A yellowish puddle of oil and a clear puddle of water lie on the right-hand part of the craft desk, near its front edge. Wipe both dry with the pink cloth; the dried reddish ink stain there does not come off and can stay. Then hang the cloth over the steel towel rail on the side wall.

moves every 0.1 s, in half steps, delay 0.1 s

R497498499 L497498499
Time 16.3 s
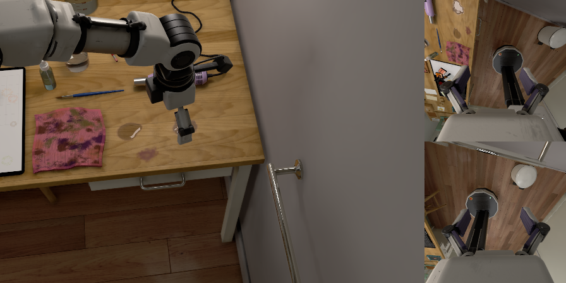C561 R541748279500600500539500408096e480649253 L492728393500600500539500408096e425643365

R497504499 L497504499
R497516499e505522502 L497516499e506522504
R497534499e505540502 L497534499e505540502
R497546499e506552504 L499546498e508552503
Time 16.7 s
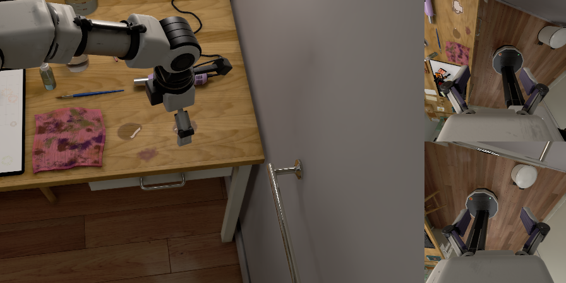C561 R540751279500600500539500408096e480652253 L492732393500600500539500408096e425647365

R499554498e509552505 L499552498e511552504
R497550499e509550505 L497550499e508548503
R497540499e505546502 L497542499e506546504
R497538499e504546503 L497538499e505546502
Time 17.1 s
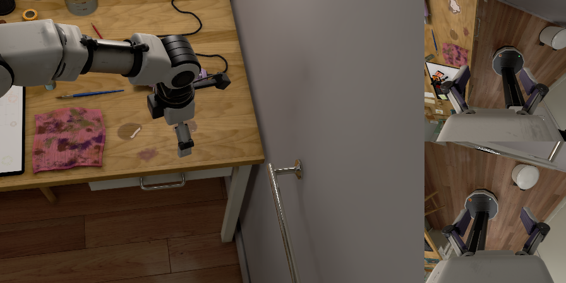C561 R541762279500600500539500408096e480662254 L493743393500600500539500408096e425657365

R497534499e503546501 L497534499e505546502
R497526499e500542500 L497524499e503542501
L497510499
hold
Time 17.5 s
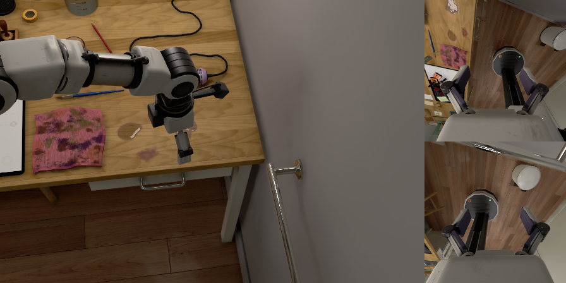C561 R541768279500600500539500408096e479669253 L493748393500600500539500408096e425664365

hold
hold
hold
L484516508500496500496
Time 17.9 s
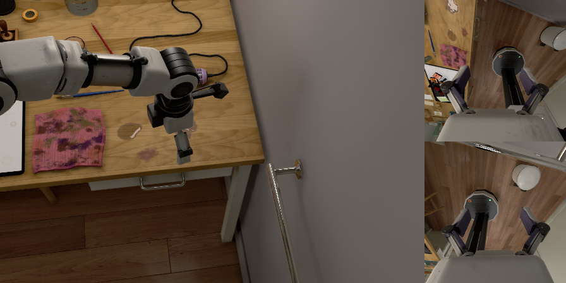C561 R540767279500600500539500408096e480669253 L492748393500600500539500408096e425663365

L469534519500494500489
L451552533500490500500
L440564541500486500493
L433574544502484499500
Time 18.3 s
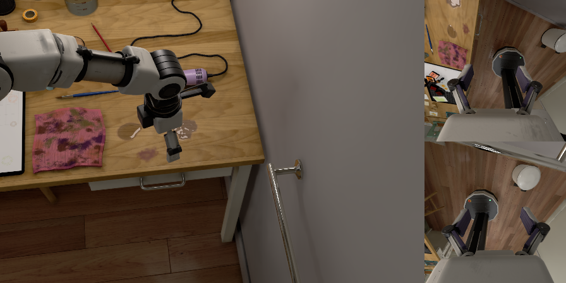C561 R540768279500600500539500408096e480669253 L484759399500600499545499411078e421664374

L432580547502484499492
L430580548500484500500
L430580548501482502492
L429582546503482501500
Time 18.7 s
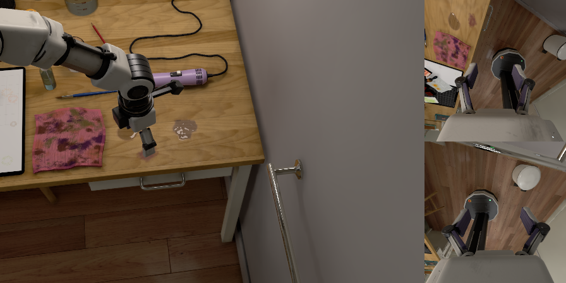C561 R540768279500600500539500408096e480669253 L472773408500600499554499416067e415667387

L431582545503484501494
L434584543503484501500
L438588542503482501494
L443592537503484501500
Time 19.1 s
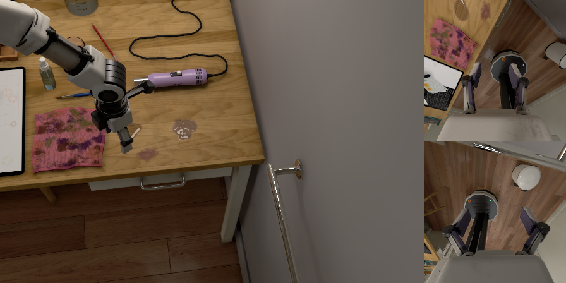C561 R540767279500600500539500408096e480669253 L456793418500600499565499424050e403681412

L446596535503484501496
L453598532503484501500
L454604529503482501496
L458604527503484501500
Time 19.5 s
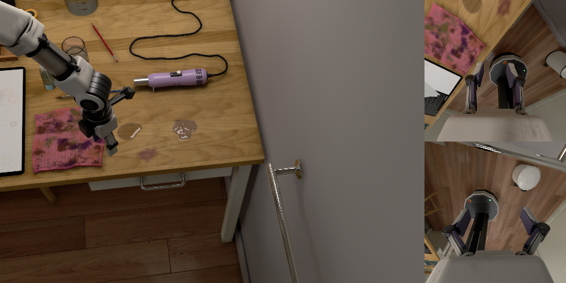C561 R540767279500600500539500408096e480669253 L447815426501600499574499432042e398698426

L459604525503484501500
L463598525503486501500
L464590522503490501500
L469570519502494499500
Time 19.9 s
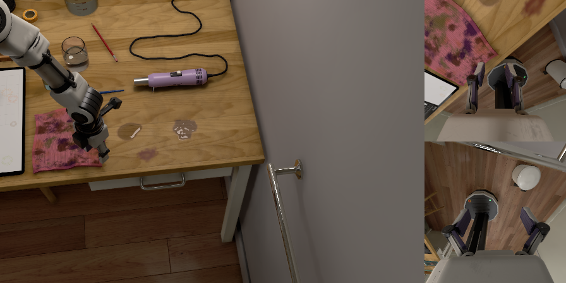C561 R540767279500600500539500408096e480669253 L439836431500600500580500440042e400713432

L478546513502498499497
L487522506502500499497
hold
hold
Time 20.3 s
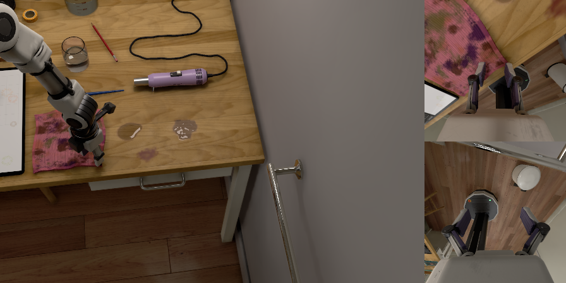C561 R540767279500600500539500408096e480669253 L436843433501600500580499440039e400718433

hold
hold
hold
hold
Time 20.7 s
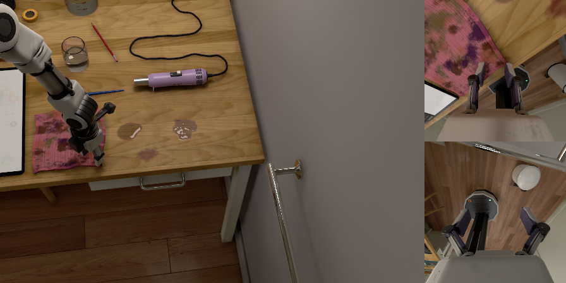C561 R540768279500600500539500408096e480669253 L436843433500600500580500440039e401718433

hold
L497496495
hold
L497496495
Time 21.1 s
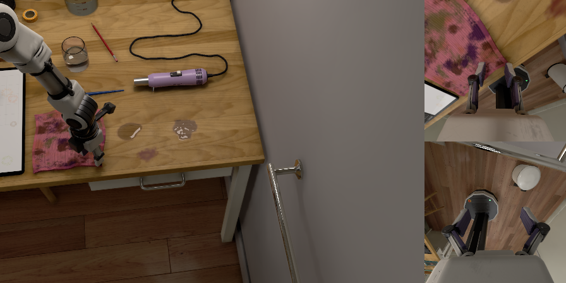C561 R540768279500600500539500408096e480669253 L436842433500600500580500440039e400717433

hold
hold
L497498499
L496500502
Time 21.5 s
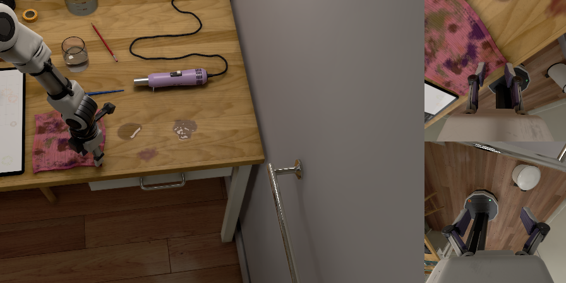C561 R540768279500600500539500408096e480669253 L436842433500600500580500440039e400717433

L495504503
L494506501
L496508500
L497510499
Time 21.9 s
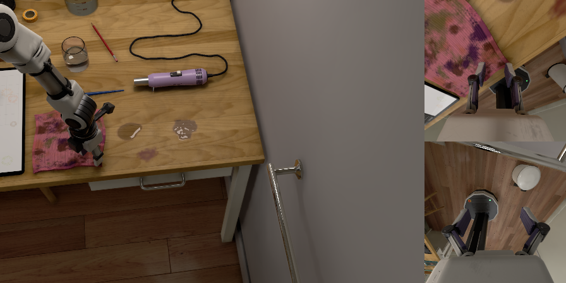C561 R540767279500600500539500408096e480669253 L435844434500600500580500440039e400719434

L498510496
L498508496
L498508496
L499510498
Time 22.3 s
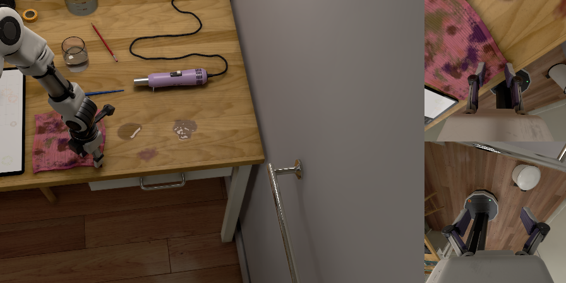C561 R540768279500600500539500408096e480669253 L435846434500600500580500440039e403720434

L499510498
L498510496
L498498496
hold
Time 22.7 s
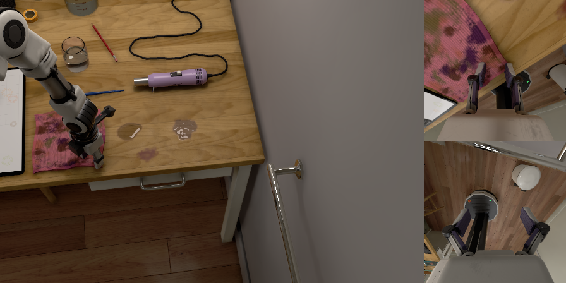C561 R540768279500600500539500408096e480669253 L435847433500600500580500440039e404721433

hold
hold
hold
hold
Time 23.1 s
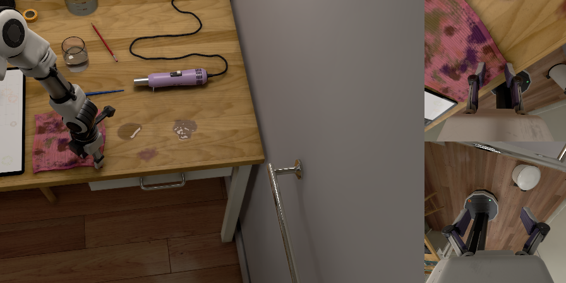C561 R540768279500600500539500408096e480669253 L435847434500600500580500440039e404721433

hold
hold
L500500496500500500490
L502502495500500500490
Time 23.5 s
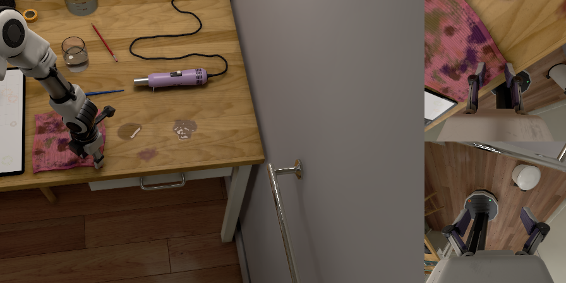C561 R540767279500600500539500408096e480669253 L435847433500600500580500440039e404721433

L502502495500500500490
L502502495500498500490
L500502496500498500490
L502502495500500500490
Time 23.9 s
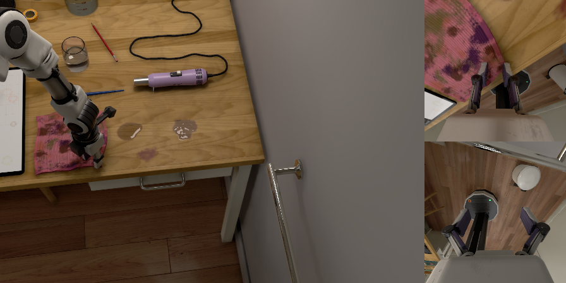C561 R540768279500600500539500408096e480669253 L436847433500600500581500441021e406720433

L502502495500500500490
L502502495500500500490
L500500496500500500491
L500500496500500500495
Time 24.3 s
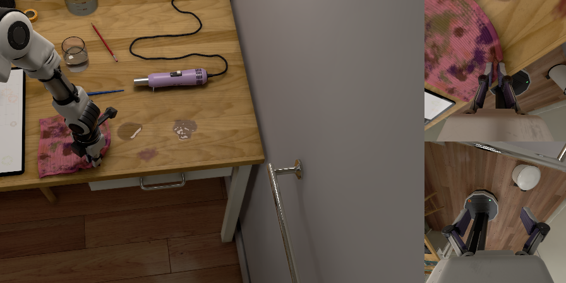C561 R540768279500600500539500408096e480669253 L437847433500600501581501441010e407720432

L502502495499500498495
hold
L498500496500500500500
hold
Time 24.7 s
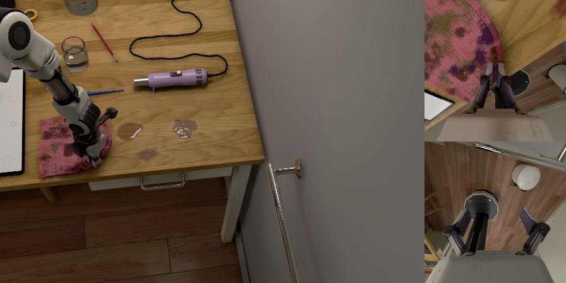C561 R540767279500600500539500408096e480669253 L437847432500600500581500441005e407720432

hold
L498500496500500500490
hold
hold
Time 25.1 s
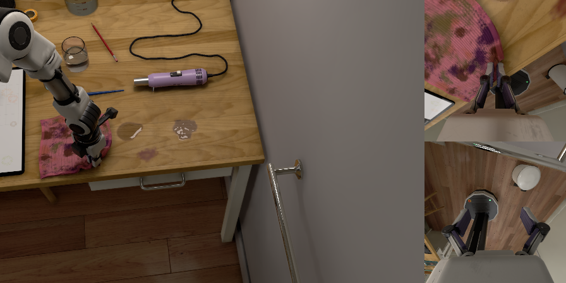C561 R540767279500600500539500408096e480669253 L437847432500600500581500441005e407720432

hold
L505502502500492500500
L514502506500484500500
L527500514500474500500
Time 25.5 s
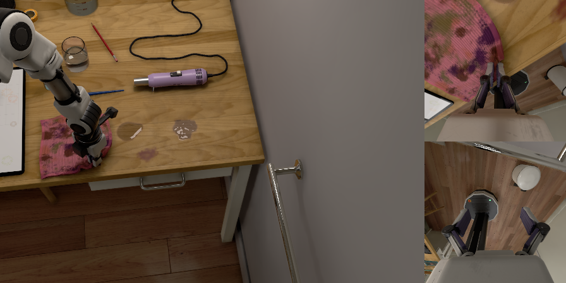C561 R540767279500600500539500408096e480669253 L438847433500600500584500445005e409720431

L535502521500468500500
L540502523499462498500
L542502526501460497500
L541502529502460499500
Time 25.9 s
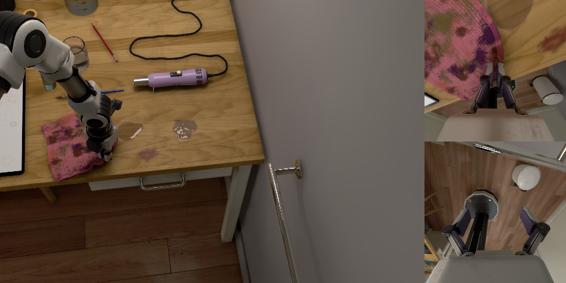C561 R540768279500600500539500408096e480669253 L446848438500600500595500468005e417721429

L541502533502460499500
L536502538499460498500
L534502541499462498500
L534502541502466499500
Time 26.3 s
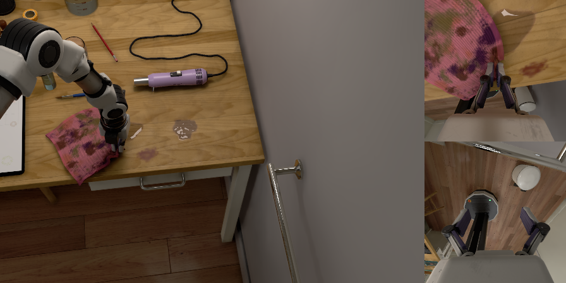C561 R540768279500600500539500408096e480669253 L454848446500600499600500495004e423724426

L535502534502470499500
L539502516502476499500
L547500495502486499500
L551502486
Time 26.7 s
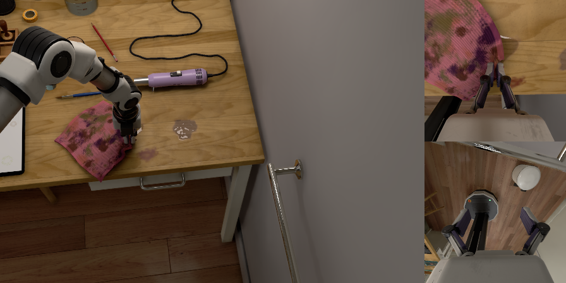C561 R540767279500600500539500408096e480669253 L462847450499600500599500511004e430726423

L550502489
L544500507
L539502525
L538502532
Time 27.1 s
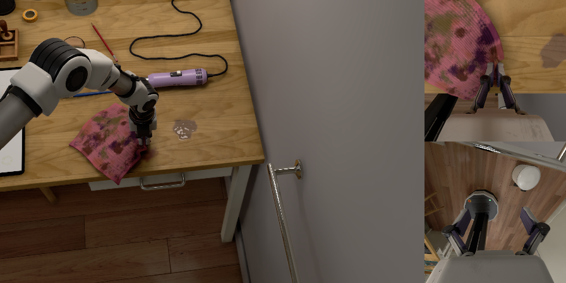C561 R540768279500600500539500408096e480669253 L472847451499600500599501511004e436731419

L540502527
L543502506
L546502484
L541502471
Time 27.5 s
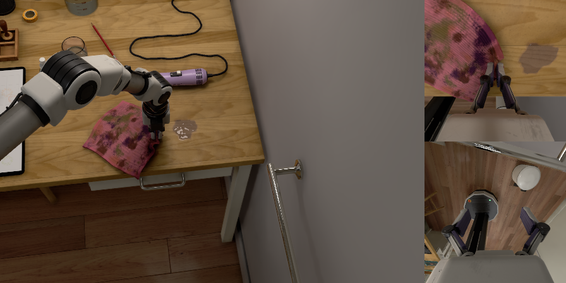C561 R540767279500600500539500408096e480669253 L481847454500600500599500511004e441736416

L537502471
L523502480
hold
hold
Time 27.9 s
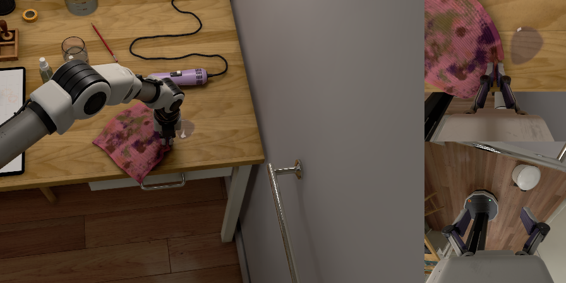C561 R540768279500600500539500408096e480669253 L486847450500600501599500511004e444737413

hold
L502502504499498498500
L513502518501500497500
L524502531504500496500
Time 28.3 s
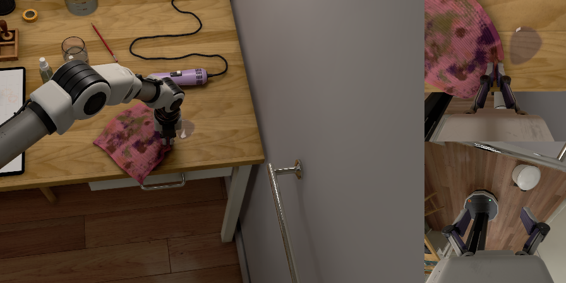C561 R540767279500600500539500408096e480669253 L487847452501600500599499511004e444739413

L531502536505500493500
L533500531509502491500
L539498516510502488500
L543498501513502485500
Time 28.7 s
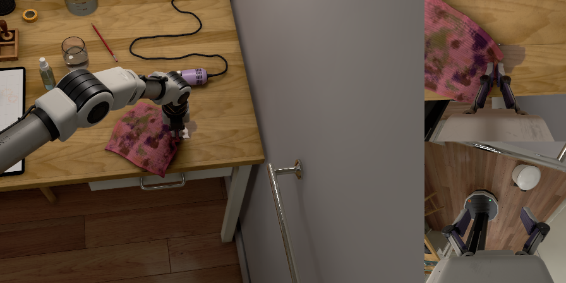C561 R540767279500600500539500408096e480669253 L495847458506600505599494510004e446745412

L546496489513504485500
L547496486514504484500
L547496495516506483500
L543494510516506483500
